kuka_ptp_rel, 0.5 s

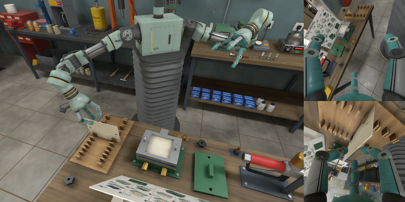R joints 17 72 -4 91 127 -104 -106, 442 -488 166, 26 39 -88, -81 59 2, 35, tips 0 -26 146, 22 13 147, -22 13 147. L joints 62 57 -22 111 -98 108 -149, 434 218 403, 14 -78 -61, -98 -18 0, 142, tips 0 82 147, 71 -41 147, -71 -41 147. Torso joints 398. Base. Camera 1038 -381 747, -72 24 -66, 32 95 0

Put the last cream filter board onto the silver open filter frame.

R: PTP_REL {A1 -1.11, A2 -0.64, A3 0.35, A4 -0.08, A5 -1.06, A6 0.90, A7 -0.87}
R: GRIP(16.4)
R: SET_thumb({thumb_x 0.0, thumb_y 8.6, thumb_z 0.2})
R: SET_index({index_x -7.7, index_y -4.9, index_z 0.1})
R: SET_middle({middle_x 7.8, middle_y -4.2, middle_z 0.1})
